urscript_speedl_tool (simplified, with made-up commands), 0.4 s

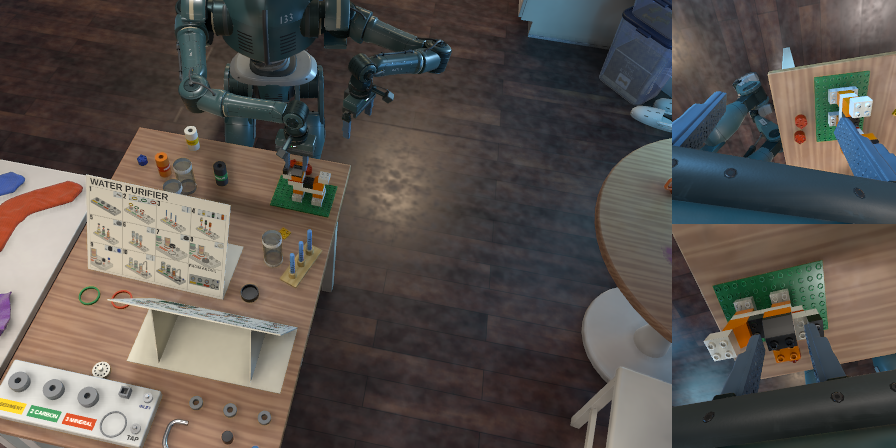R -67 1402 1228, -1 100 0, -98 -1 21, 42. L 115 1325 1334, 0 100 0, -55 0 -83, 110. Base. Camera 1567, 3 81 59, 100 -4 0

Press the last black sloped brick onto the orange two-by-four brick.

right: speedl(in_tool([0.068, 0.239, -0.049, 0.02, -0.01, -0.85]), a=5)
right: rq_move(159)
left: speedl(in_tool([0.000, 0.000, 0.000, 0.00, 0.00, 0.00]), a=5)
left: rq_move(0)
set_base([0.000, 0.000, 0.000])
